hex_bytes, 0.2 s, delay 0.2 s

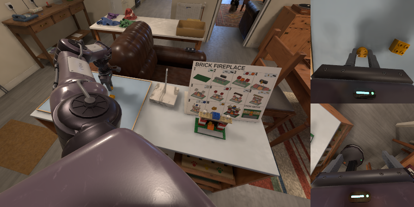R 516 282 -77, 4 100 1, 51 -1 -86, 110. L -311 615 648, 0 100 0, 0 0 -100, 30. Base. Head 54 50. Camera 635, 0 77 63, 100 0 0

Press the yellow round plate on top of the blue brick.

8047FA8018008008000008E08796EC7FC7FF829FFC800800800800800
